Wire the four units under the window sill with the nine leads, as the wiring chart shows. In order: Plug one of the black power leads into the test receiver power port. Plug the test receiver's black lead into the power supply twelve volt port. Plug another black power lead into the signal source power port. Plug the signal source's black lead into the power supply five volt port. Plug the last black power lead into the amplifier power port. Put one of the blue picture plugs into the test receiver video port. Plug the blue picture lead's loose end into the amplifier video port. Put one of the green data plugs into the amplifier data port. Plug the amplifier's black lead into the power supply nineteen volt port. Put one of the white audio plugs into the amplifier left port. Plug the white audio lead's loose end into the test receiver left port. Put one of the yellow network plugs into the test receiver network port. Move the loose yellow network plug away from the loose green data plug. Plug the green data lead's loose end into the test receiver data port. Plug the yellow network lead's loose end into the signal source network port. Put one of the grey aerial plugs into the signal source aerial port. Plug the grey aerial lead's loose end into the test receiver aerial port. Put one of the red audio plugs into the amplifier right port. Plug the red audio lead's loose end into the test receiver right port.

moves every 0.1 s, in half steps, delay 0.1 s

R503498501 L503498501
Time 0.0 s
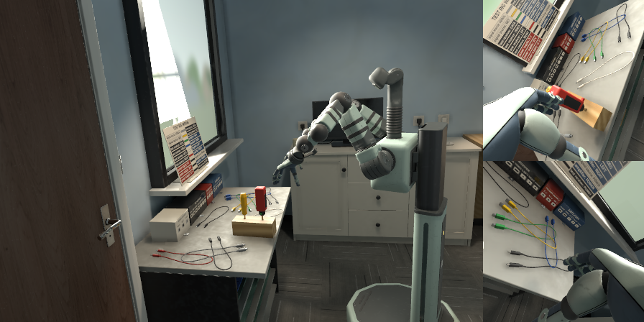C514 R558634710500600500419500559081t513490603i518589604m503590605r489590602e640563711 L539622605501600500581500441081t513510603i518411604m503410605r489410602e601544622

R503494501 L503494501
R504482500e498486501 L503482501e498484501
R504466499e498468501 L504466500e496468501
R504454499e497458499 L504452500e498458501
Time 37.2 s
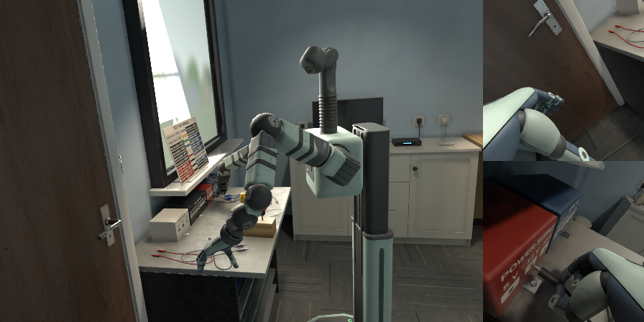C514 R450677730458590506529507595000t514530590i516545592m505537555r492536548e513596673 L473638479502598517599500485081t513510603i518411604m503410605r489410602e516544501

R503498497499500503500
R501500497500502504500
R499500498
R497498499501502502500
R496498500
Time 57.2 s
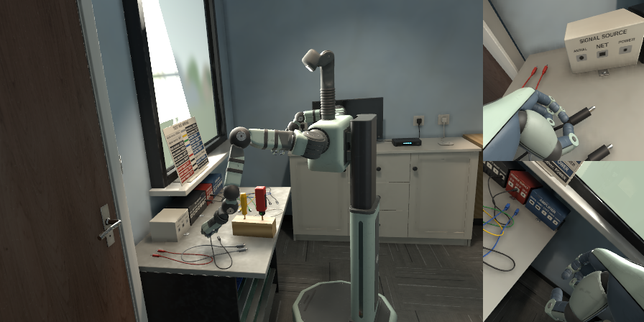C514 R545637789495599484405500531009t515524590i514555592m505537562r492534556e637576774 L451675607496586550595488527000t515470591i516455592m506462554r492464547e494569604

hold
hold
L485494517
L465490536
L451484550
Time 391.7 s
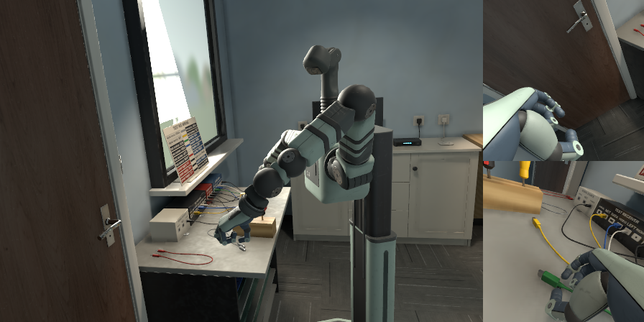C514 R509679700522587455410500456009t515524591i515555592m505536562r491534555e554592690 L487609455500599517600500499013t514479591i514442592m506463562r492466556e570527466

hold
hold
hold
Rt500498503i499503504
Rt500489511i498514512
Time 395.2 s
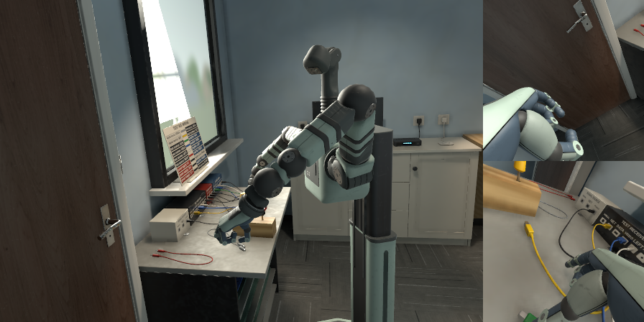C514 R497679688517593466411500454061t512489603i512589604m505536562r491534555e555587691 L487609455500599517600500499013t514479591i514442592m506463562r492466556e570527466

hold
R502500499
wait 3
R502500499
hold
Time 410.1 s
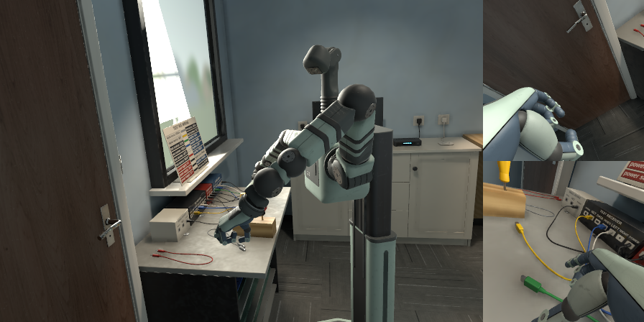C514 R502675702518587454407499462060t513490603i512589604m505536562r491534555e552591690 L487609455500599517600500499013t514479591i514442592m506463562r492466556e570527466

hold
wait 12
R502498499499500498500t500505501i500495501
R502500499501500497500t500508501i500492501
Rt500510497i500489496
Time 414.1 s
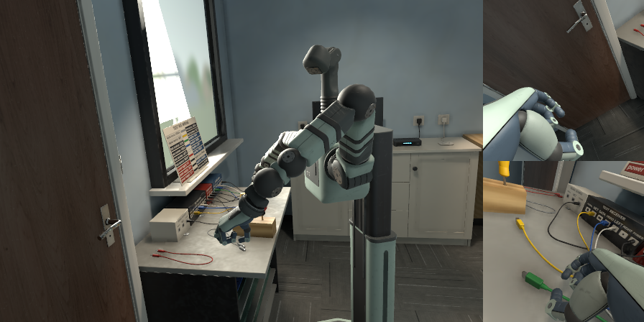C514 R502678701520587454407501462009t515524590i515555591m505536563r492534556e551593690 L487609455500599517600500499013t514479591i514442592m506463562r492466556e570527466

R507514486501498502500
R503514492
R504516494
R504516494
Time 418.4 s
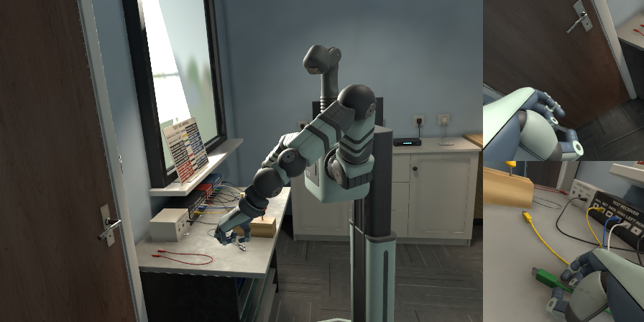C514 R503685697519587454408500461006t514526590i515553592m505537563r492534555e551597689 L487609455500599517600500499013t514479591i514442592m506463562r492466556e570527466

hold
hold
R504498499t500504500i500496500
Rt500505500i500495500
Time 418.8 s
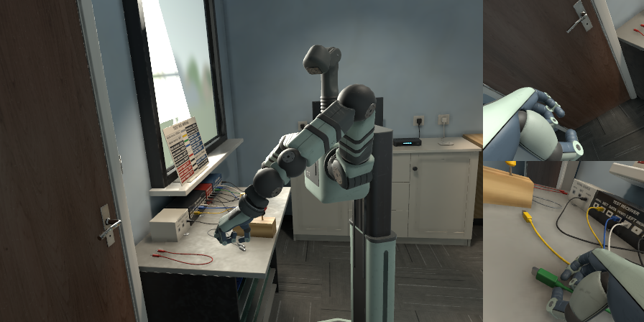C514 R503686697519587454408500461006t514526590i515553592m505537563r492534555e551597689 L487609455500599517600500499013t514479591i514442592m506463562r492466556e570527466

Rt500505500i500495500
Ri501494500
Rt500502500i501495500
Rt500499499i500499499
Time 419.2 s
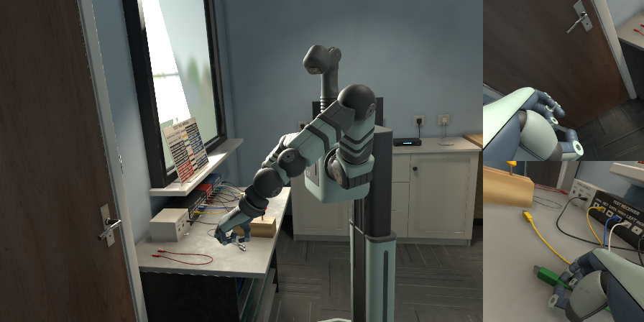C514 R504686697519587454408500461000t514530591i515547593m505537563r492534555e552597689 L487609455500599517600500499013t514479591i514442592m506463562r492466556e570527466

Rt501503498i501496497m500500499r500500499
Rt501506497i501493496m500500497r500500497
hold
Rm500500497
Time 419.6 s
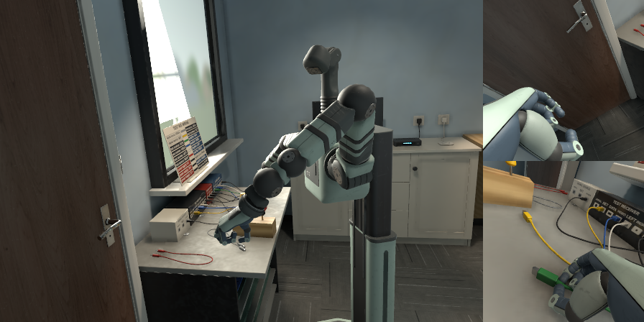C514 R504686697519587454408500461000t515530590i516545592m506537560r492534553e552597689 L487609455500599517600500499013t514479591i514442592m506463562r492466556e570527466

Rm500500497r500500498
Rr500500498
Rm500500497r500500498
hold
Rm500500497r500500498
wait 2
Rm500501498r500501498
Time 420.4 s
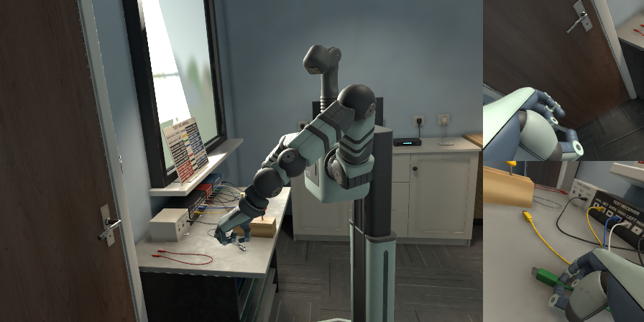C514 R504686697519587454408500461000t515530590i516545592m506537554r492534549e552597689 L487609455500599517600500499013t514479591i514442592m506463562r492466556e570527466

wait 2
R502492499t501507497r500501499
R502484499500502500500
R501482497500504500500i502494496
R500484496498506501500
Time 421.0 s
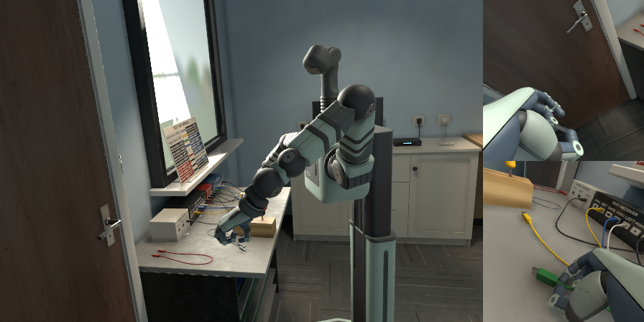C514 R504684697519587454407500462000t515531590i516545592m506538553r492536547e552595690 L487609455500599517600500499013t514479591i514442592m506463562r492466556e570527466

R498484494498508501500e515490505
R498484494500508500500
R495478493500512500500
R493468492500518500500
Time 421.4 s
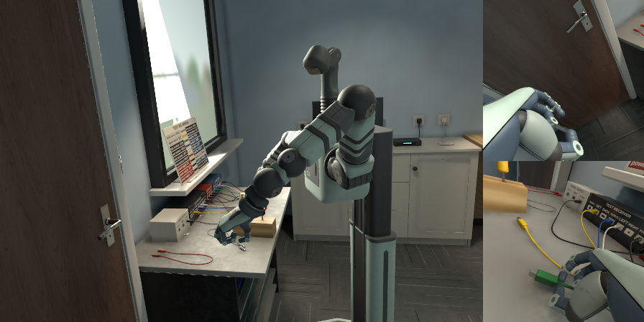C514 R503681697517586453406500467000t514531590i518545591m506538553r492536547e555593690 L487609455500599517600500499013t514479591i514442592m506463562r492466556e570527466

R493462492500520500500
R490460491501520502500
R491466493501518502500
R497482497
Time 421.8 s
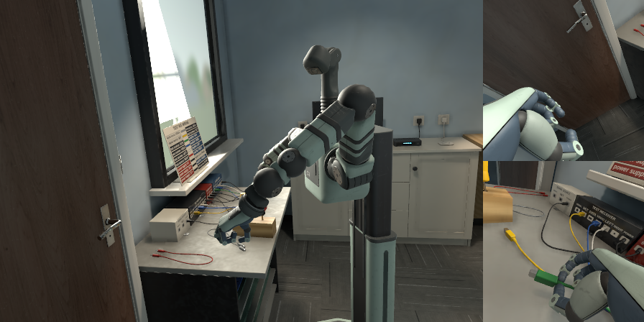C514 R501674695510587451402500481000t514531590i519545591m506538553r492536547e564590691 L487609455500599517600500499013t514479591i514442592m506463562r492466556e570527466

R499494498
hold
hold
R479496491499510498500
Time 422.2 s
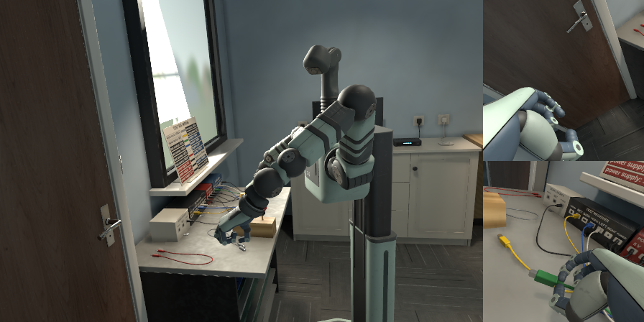C514 R500672695508587451401500485000t514531590i519545591m506538553r492536547e567589691 L487609455500599517600500499013t514479591i514442592m506463562r492466556e570527466

R456492481500522494500
R439490473501530491500
R432492471501534491500
R432492469497536486500
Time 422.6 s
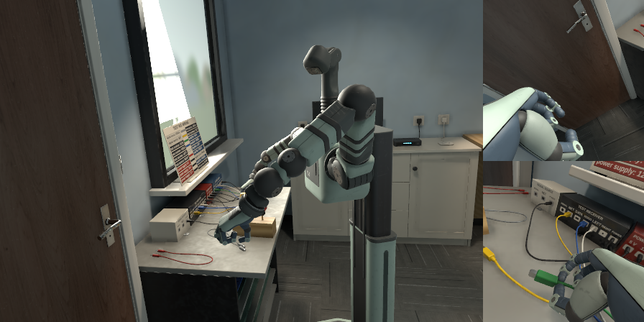C514 R491671691504586449400504499000t514531590i519545591m506538553r492536547e566590691 L487609455500599517600500499013t514479591i514442592m506463562r492466556e570527466

R433490467494538479500
R442488469487538467500
R457488472480538456500
R467490472475536450500
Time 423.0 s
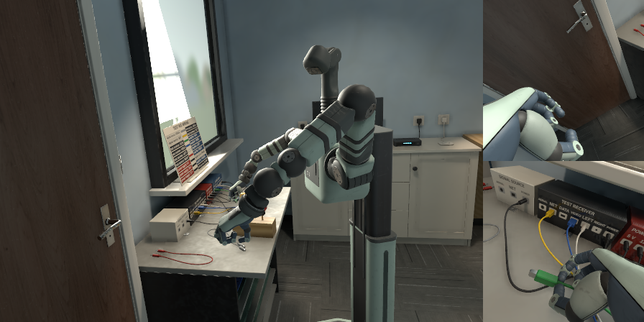C514 R477669684504582443406523526000t514531590i519545591m506538553r492536547e557590691 L487609455500599517600500499013t514479591i514442592m506463562r492466556e570527466

R474492474473532448500
R477490475470532447500
R477490475470534447500
R477492475472534451500
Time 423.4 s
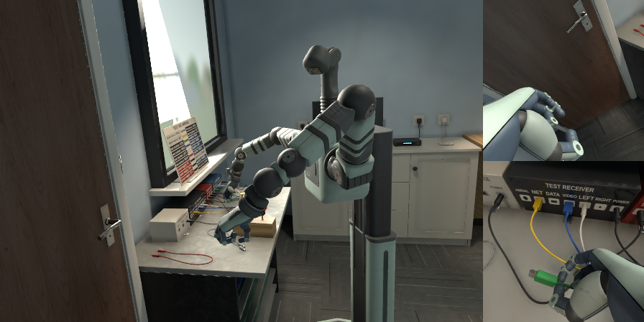C514 R470667678517564425432562538000t514531590i519545591m506538553r492536547e537586686 L487609455500599517600500499013t514479591i514442592m506463562r492466556e570527466

R478494477469536454500
R480496482466540464500
R483498485465544473500
R486500486465548477500
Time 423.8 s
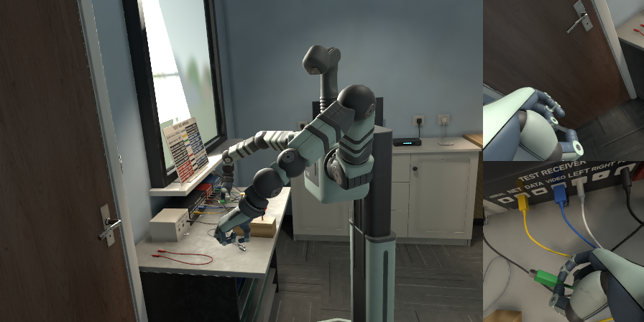C514 R464665673510538408469589533000t514531590i519545591m506538553r492536547e520589677 L487609455500599517600500499013t514479591i514442592m506463562r492466556e570527466

R486500486467548481500
R484502487468550485500
R483504490471550488500
R482506492477548492500e561520534
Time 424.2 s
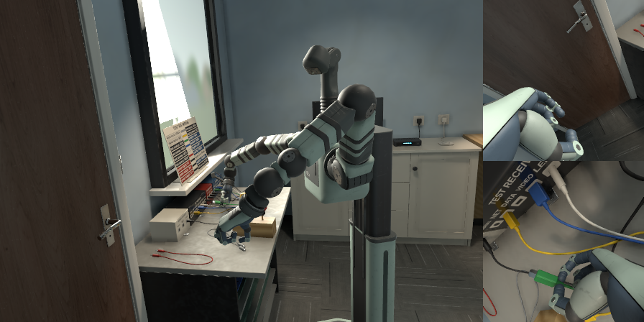C514 R459665670474511404495599513000t514531590i519545591m506538553r492536547e525597679 L487609455500599517600500499013t514479591i514442592m506463562r492466556e570527466

R482506492483546496500
R480504493488542498500
R481504495492536501500
R487502494494522502500
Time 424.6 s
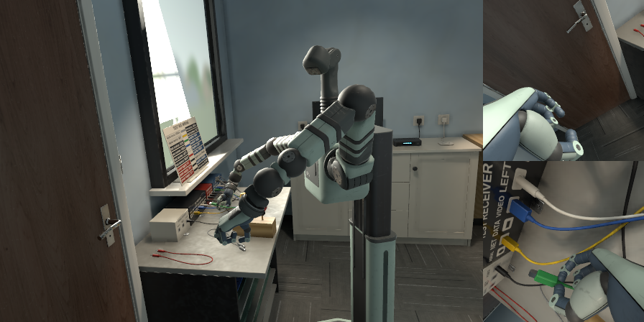C514 R453666669445502416501600502000t514531590i519545591m506538553r492536547e537599685 L487609455500599517600500499013t514479591i514442592m506463562r492466556e570527466

R497500497
hold
hold
hold
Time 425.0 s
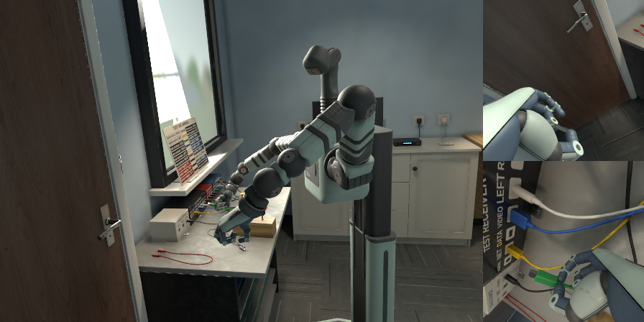C514 R452667669440500420500600500000t514531590i519545591m506538553r492536547e538599685 L487609455500599517600500499013t514479591i514442592m506463562r492466556e570527466

hold
R504498499
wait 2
R491508499497504493500
R478516498493508488500
R471518497492508486500
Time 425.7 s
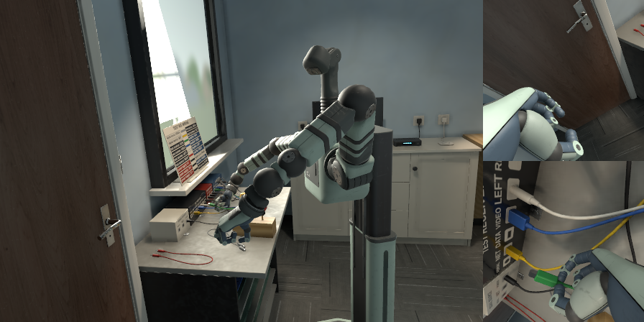C514 R451668669439501421502600499000t514531590i519545591m506538553r492536547e537600685 L487609455500599517600500499013t514479591i514442592m506463562r492466556e570527466

R471518499491508484500
R473516498491508484500
R475512497492508486500
R486506497
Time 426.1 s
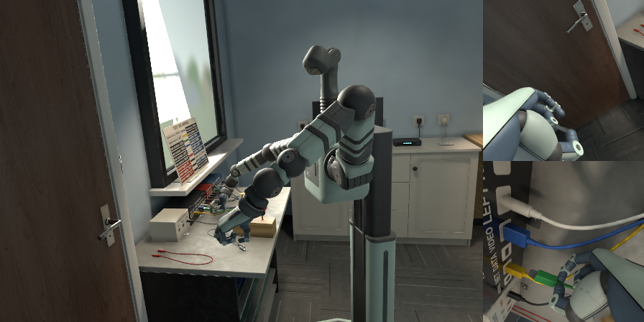C514 R444673669434503425515598491000t514531590i519545591m506538553r492536547e524606676 L487609455500599517600500499013t514479591i514442592m506463562r492466556e570527466

R497500499499502498500
hold
hold
hold
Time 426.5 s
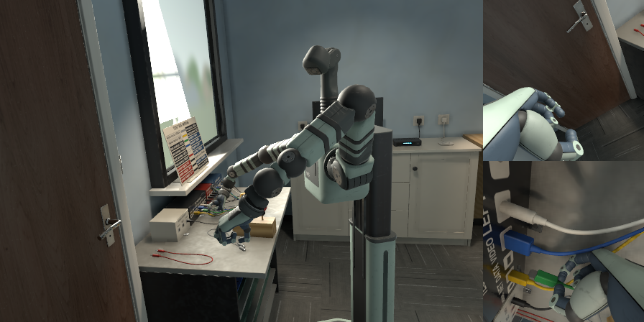C514 R442673669433503426517598489000t514531590i519545591m506538553r492536547e523607676 L487609455500599517600500499013t514479591i514442592m506463562r492466556e571527466

hold
R498502501
R494504502498500501500
R493502503
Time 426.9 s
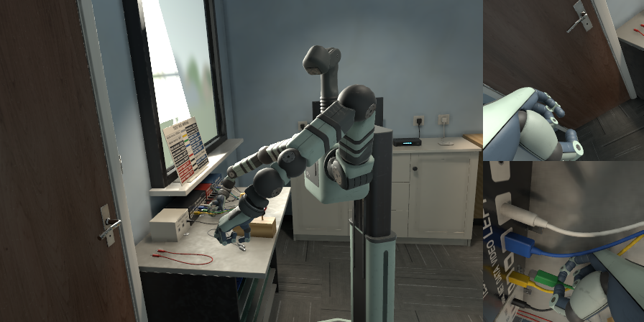C514 R442674669432503426517598489000t514531590i519545591m506538553r492536547e523607675 L487609455500599517600500499013t514479591i514442592m506463562r492466556e570527466

R493500503498500501500
R492500501
R493502503
R493500503499500503500e474516467
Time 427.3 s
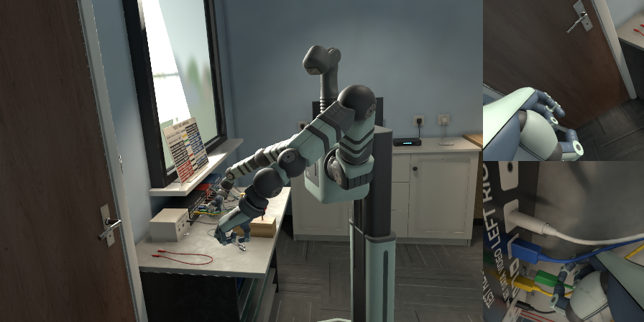C514 R439674670433502426517598488000t514531590i519545591m506538553r492536547e517610670 L487609455500599517600500499013t514479591i514442592m506463562r492466556e570527466

R490498502e476516467
R489498500e483516474
R490498502
R494496500
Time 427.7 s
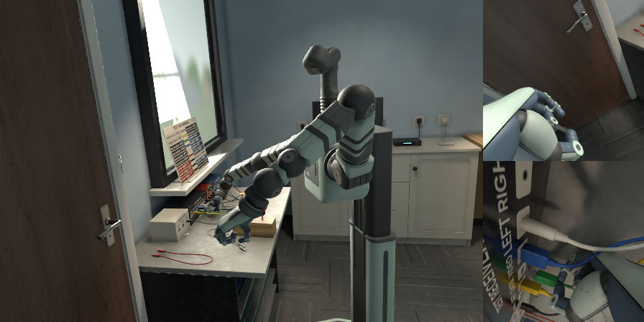C514 R437675671433501426516598487000t514531590i519545591m506538553r492536547e513613664 L487609455500599517600500499013t514479591i514442592m506463562r492466556e570527466

R497496497
hold
hold
hold
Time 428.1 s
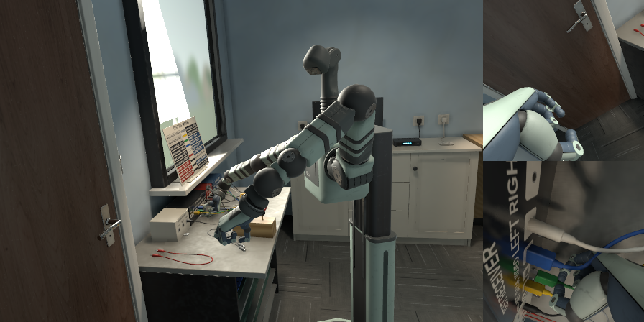C514 R436674671433501426516598487000t514531590i519545591m506538553r492536547e513614663 L487609455500599517600500499013t514479591i514442592m506463562r492466556e570527466

hold
R501498502
R497496503
R497496499500498500500e502524484
R500496496e501526480
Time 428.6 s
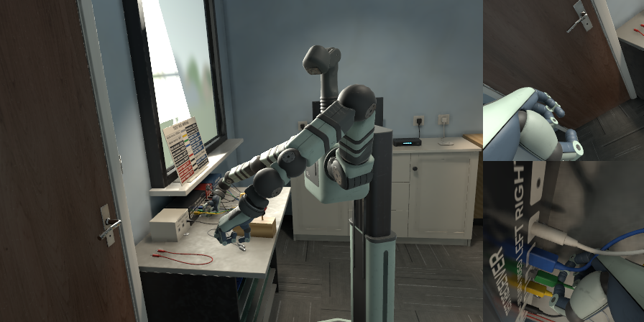C514 R435674672433501426516598487000t514531590i519545591m506538553r492536547e512615661 L487609455500599517600500499013t514479591i514442592m506463562r492466556e570527466

Re498516484
hold
hold
hold
R504498499e516472541
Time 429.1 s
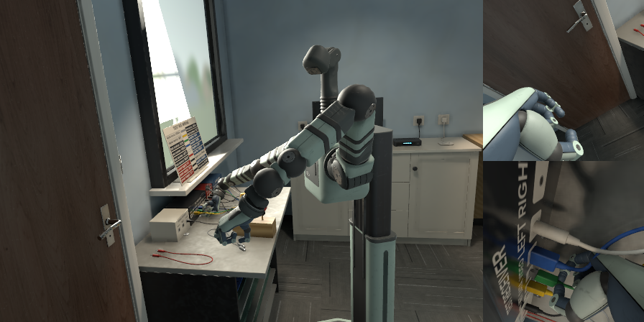C514 R435674671433501426516598487000t514531590i519545591m506538553r492536547e512619659 L487609455500599517600500499013t514479591i514442592m506463562r492466556e570527466

R513498495
R517496495
hold
R505498496
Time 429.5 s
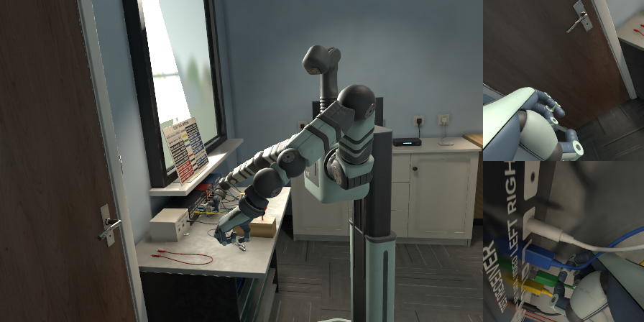C514 R437674671433501426516598487000t514531590i519545591m506538553r492536547e518611669 L487609455500599517600500499013t514479591i514442592m506463562r492466556e570527466

hold
hold
R502496499
R501496497 B500499500
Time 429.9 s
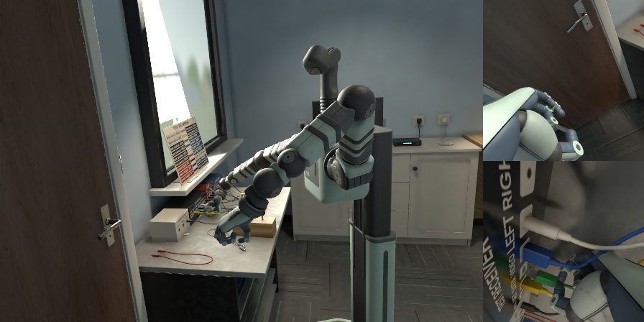C514 R437674670433501426516598487000t514531590i519545591m506538553r492536547e518611670 L487609455500599517600500499013t514479591i514442592m506463562r492466556e570527466

R501498493 B499497500
R500498489 B498495500
R499498487 B497494500
R500498483 B497492500
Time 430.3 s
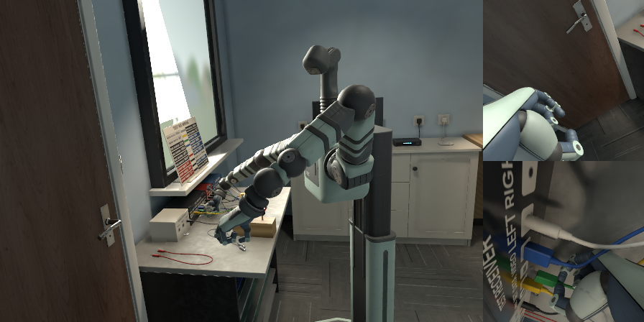C514 R437674670433501426516598488000t514531590i519545591m506538553r492536547e519610672 L487609456500599517600500499013t514479591i514442592m506463562r492466556e571527467

R497498477 B496490500
R497498475 B495489500
R496498474 B495488500
R498498473 B495487500
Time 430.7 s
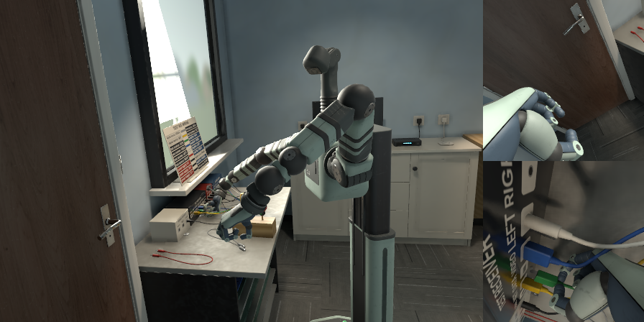C514 R437674670433501426516598487000t514531590i519545591m506538553r492536547e520608677 L488609460500599517600500499013t514479591i514442592m506463562r492466556e572527472

R496498469 B494486500
R494498470 B494486500
R494498470 B494486500
R496498467 B494486500
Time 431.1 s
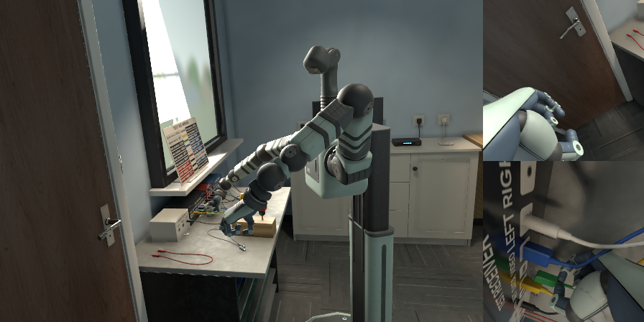C514 R437674670433501426516598488000t514531590i519545591m506538553r492536547e522606685 L490609467500599517600500499013t514479591i514442592m506463562r492466556e573527478

R496498469 B494486500
R495498472 B495487500
R497498475 B495488500
R497498475 B495489500
